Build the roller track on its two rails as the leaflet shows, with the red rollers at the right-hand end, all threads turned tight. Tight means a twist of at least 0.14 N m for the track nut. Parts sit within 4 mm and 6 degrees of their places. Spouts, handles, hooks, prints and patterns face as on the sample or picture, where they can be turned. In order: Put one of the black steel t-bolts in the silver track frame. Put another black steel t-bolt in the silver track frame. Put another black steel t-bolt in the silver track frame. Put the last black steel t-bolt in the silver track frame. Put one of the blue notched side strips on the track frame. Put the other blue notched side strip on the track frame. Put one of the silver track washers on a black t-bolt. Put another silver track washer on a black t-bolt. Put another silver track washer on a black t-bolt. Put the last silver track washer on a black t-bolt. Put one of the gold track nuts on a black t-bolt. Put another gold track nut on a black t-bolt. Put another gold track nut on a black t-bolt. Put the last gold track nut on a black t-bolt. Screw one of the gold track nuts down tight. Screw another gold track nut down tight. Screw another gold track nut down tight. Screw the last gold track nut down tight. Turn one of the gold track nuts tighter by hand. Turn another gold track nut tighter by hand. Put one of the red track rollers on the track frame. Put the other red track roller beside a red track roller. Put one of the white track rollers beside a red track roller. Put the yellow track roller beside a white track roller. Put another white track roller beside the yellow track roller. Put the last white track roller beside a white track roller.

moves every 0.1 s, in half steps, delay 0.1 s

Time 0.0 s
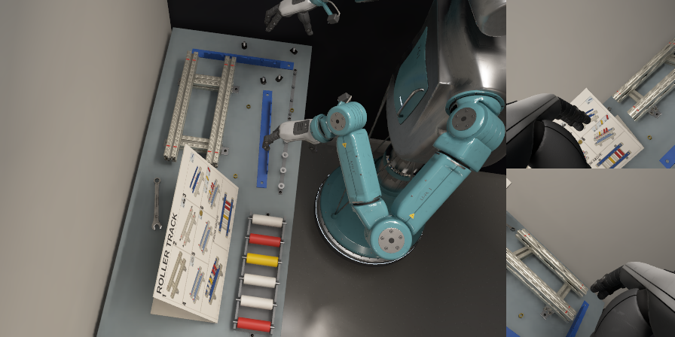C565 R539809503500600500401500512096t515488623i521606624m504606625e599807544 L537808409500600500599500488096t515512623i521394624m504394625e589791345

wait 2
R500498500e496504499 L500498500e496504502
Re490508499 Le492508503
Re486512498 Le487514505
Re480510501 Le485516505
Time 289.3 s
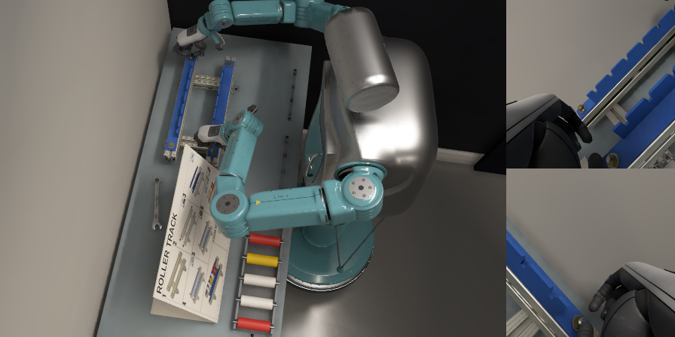C565 R463874525500600500400500502008t517530607i518563608m506544573e557835542 L485868438500600500598500481008t518470607i518436608m506457574e501805361

R500474500
hold
hold
B499500499
B497502491
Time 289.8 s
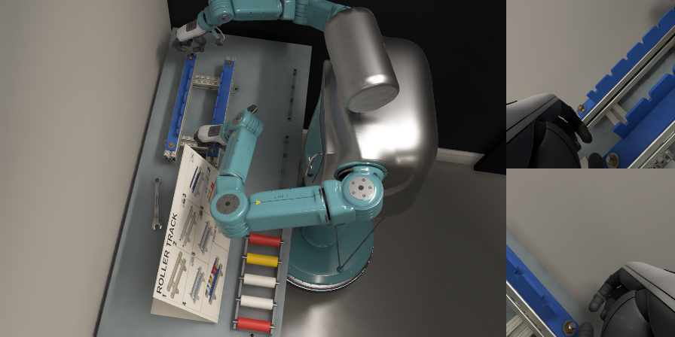C565 R463868525500600500400500502008t517530607i518563608m506543574e556833543 L485868438500600500598500481008t518470607i518436608m506457574e501805361

B493505477
B488509462
B483512449
B480515439
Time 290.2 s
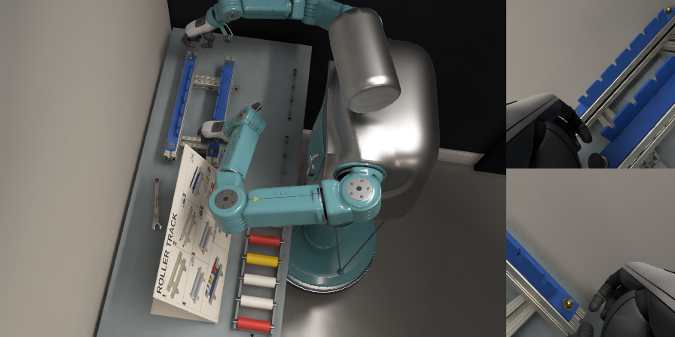C565 R473869531501600500400501508008t517530607i518563608m506543574e567833543 L488868443500600500597500475008t518470607i518436608m506457574e500805365

B479516434
B480516433
B481515437
B483513444
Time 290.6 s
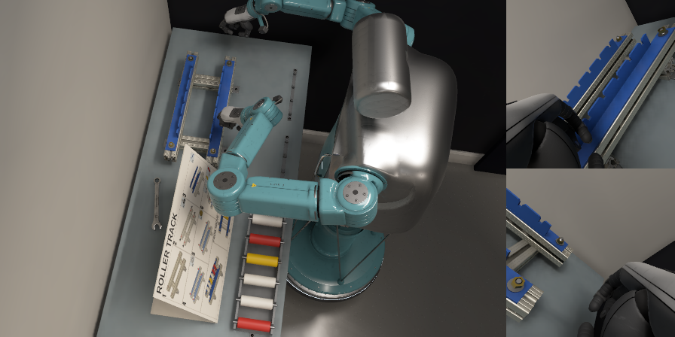C565 R505868545500600500404500528008t517530607i518563608m506543574e599833538 L502868455500600500590500456008t518470607i518436608m506457574e498805377

B486511455
B490507470
B495503486
hold
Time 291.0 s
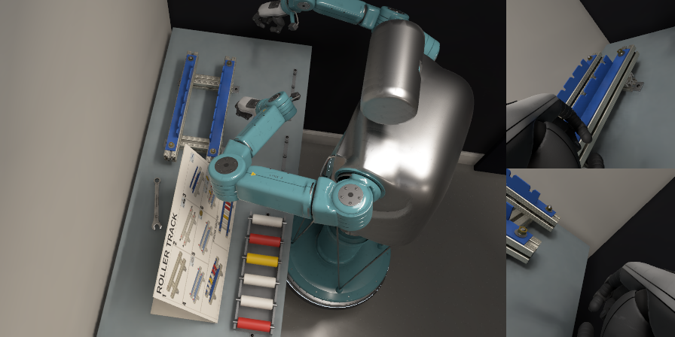C565 R527868551500600500409500541008t517530607i518563608m506543574e621833530 L513868462500600500583500444008t518470607i518436608m506457574e498805386

hold
hold
hold
R484500485500486500500 L480498492500496500500
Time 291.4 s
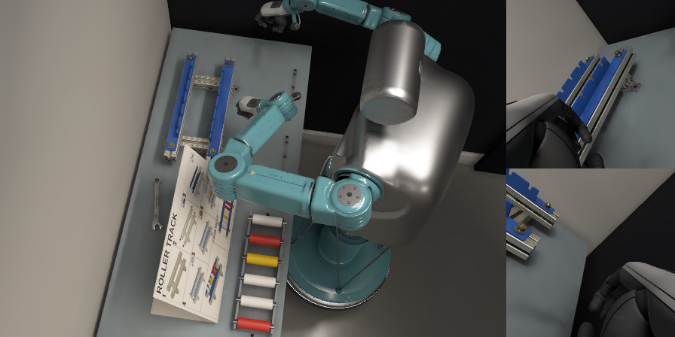C565 R529868551500600500409500542008t517530607i518563608m506543574e622833530 L514868463500600500582500443008t518470607i518436608m506457574e498805386

R465502470500470500500 L456496486500490500500
R447504457500456500500 L428494477500484500500
R439504448500446500500 L411492472499480501500
R436504446500442500500 L397492467499478501500e486482459
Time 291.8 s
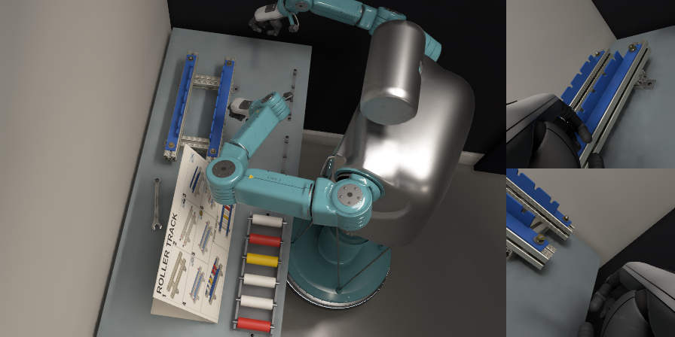C565 R523869546501600500403501523008t517530607i518563608m506543574e616833530 L505867460500600500586500449008t518470607i518436608m506457574e497804381

R434502444499442501500 L393494466499478501500e487482461
R434502444499442501500 L388498464499476501500e490488464
R436504443500442500500 L390502466499476499500e493492472
R436504443501442501500 L388504464500476500500e495494479
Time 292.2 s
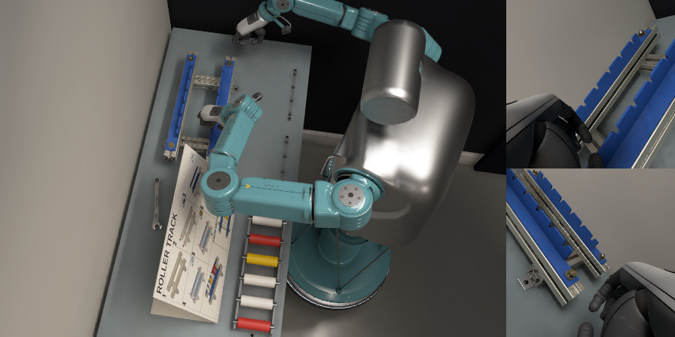C565 R509870534501600500402500481008t517530607i518563608m506543574e601832528 L483866452499600499593500464008t518470607i518436608m506457574e494801373

R437506447501444501500 L393504466499476501500
R452516461500456500500 L401512468499478501500
R469524474500472500500 L417520475499482501500
R487520488 L447530484499488501500
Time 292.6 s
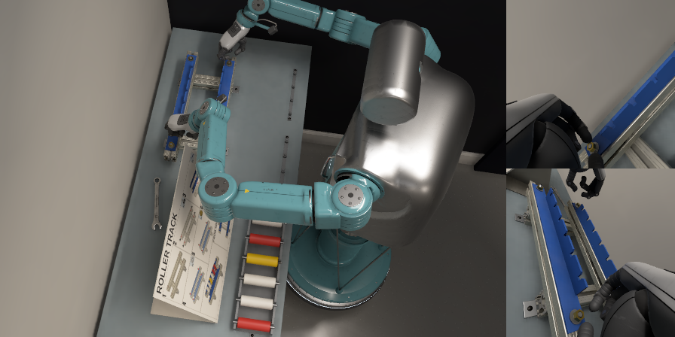C565 R497871523501600500417501445008t517530607i518563608m506543574e584828522 L460868445500600498598499480008t518470607i518436608m506457574e494801370

L476534491
L491524497501498501500
R500500500500500500500
R500500500 L500500500
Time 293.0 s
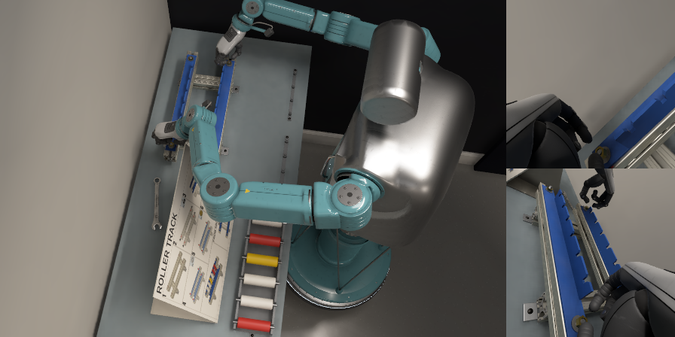C565 R495874521500600500420500441008t517530607i518563608m506543574e581828521 L453874442500600497599500486008t518470607i518436608m506457574e495804371

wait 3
R499500501
hold
R499498501
hold
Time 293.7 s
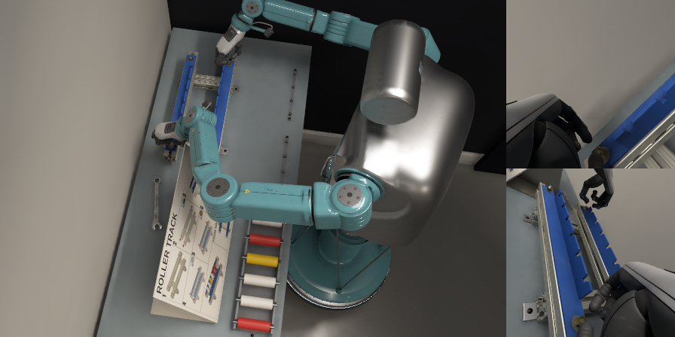C565 R495874521501600500420500440008t517530607i518563608m506543574e581828520 L453874442500600498599500486008t518470607i518436608m506457574e495804371

hold
hold
R500508500 L500508500500502500500
R500516500 L499514499
R500518500 L499518499497504500500
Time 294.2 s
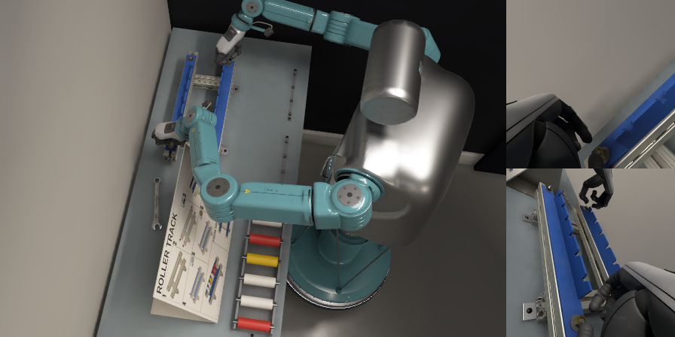C565 R495874521500600500420500440008t517530607i518563608m506543574e581828520 L453874442500600498599500486008t518470607i518436608m506457574e495805371

R500516500 L499516501
L501510501500502500500
R500504500
L500500500
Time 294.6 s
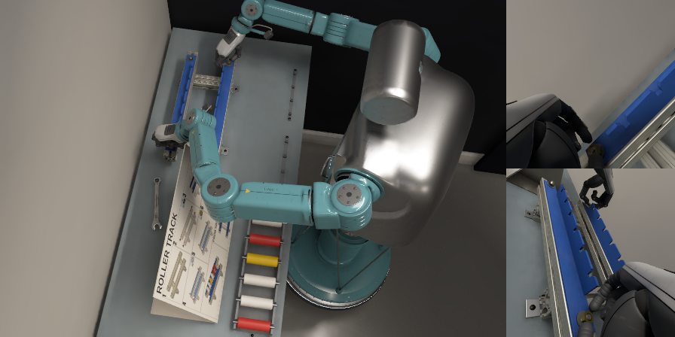C565 R495877521501600500420500440008t517530607i518563608m506543574e580829520 L452877442500600497599500484008t518470607i518436608m506457574e495806372

hold
R500500500500498500500t500503500i500497500 Lt500497500i500503500
R500500497499494501500t500505500i500495500 L500500500500496500500t500495500i501505500
R500500497499492501500i501494500 L500500500500492500500
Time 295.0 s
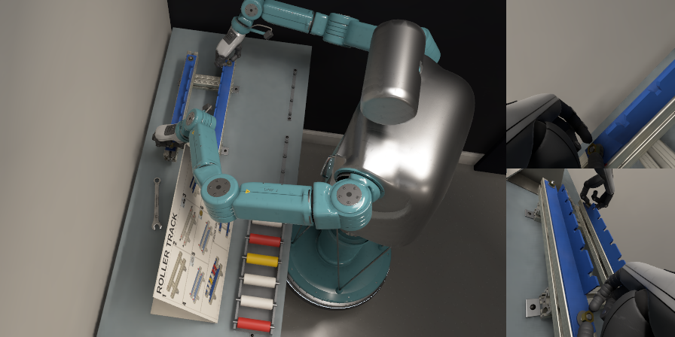C565 R495878521500600500420500440006t517531607i518562608m506543574e580828519 L452877442500600497599500484006t518468607i518438608m507457574e495806372

R500500500500498500500 L500500500500498500500i501504500
R500500503500512500500t501500499i501497498 L499500501497512500500t500500499i500502499e497490497
R501500501500548500500t501506496i501492495m500500498 L499500501485538505500t501493495i501508495m500500498
R503502503501582499500t502512492i502487491m500500497 L500500503474562511500t501487492i502513492m500500497
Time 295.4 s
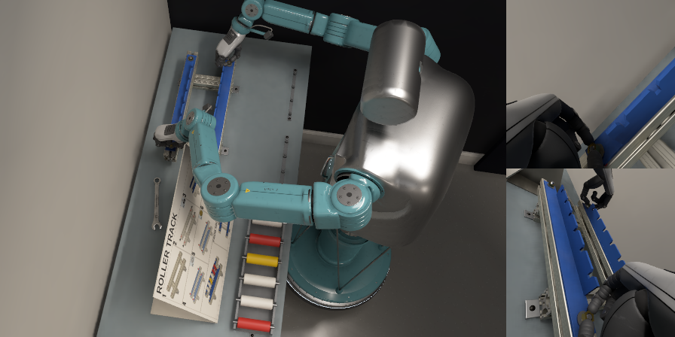C565 R495878521500600500417500444002t518533607i519558608m506543574e581829519 L452877442499600495598500479002t518466607i519441608m506457574e495806372

R504500501500600500500i502488493m500500497 L500498503467572515500t501487492m500500497
R503500500500604500500t501512494i501487493m500500497 L499498501465568520500t501486492m500500497e496476502
R501500499501604501500t501511495i499488494m500500497e510542460 L499498501478544515500t501487493i502512494m500500497
R501500499501602501500i502489494m500500497 Lt500488494m500500497
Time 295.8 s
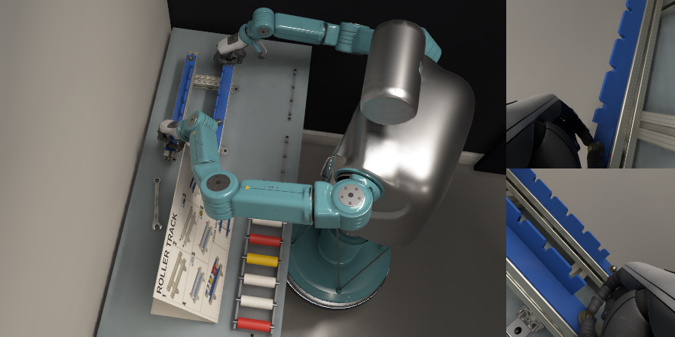C565 R496878521501600500401501512001t518534606i519558608m506543570e591837519 L452877442480595476577500436001t518466606i518442607m507456570e494802372

R501502499500604500500t501509495m500500497 Lt500489494i502510495m500500497
R503502500500604500500t501508496i497491495m500500497 Lm500500497
R501502499500604500500i499492495m500500497 Lt500490495i502508496m500500497
R501502499501604499500t502507497m500500497 Lt500491495m500500497
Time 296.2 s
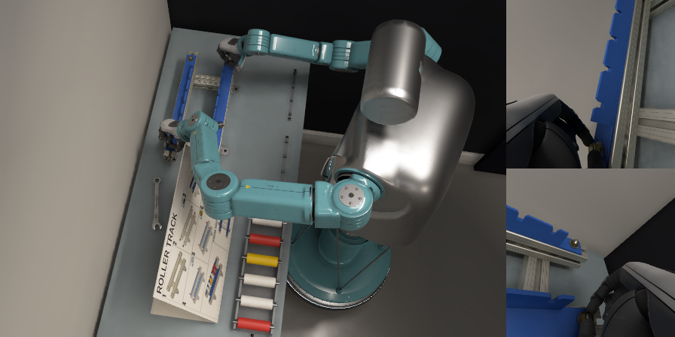C565 R496878521499600499436500577001t517534606i518558608m506544566e586844507 L452877442479595476575500434001t518466607i519443608m507456566e494801372

R501502499501604499500t502506497i502493496 Lt500492496i501507496
R501502496501596499500i501494496m500501498 Lm500499498
R501500496500562497500 Lt500493496
Rm500501499 Lm500499499
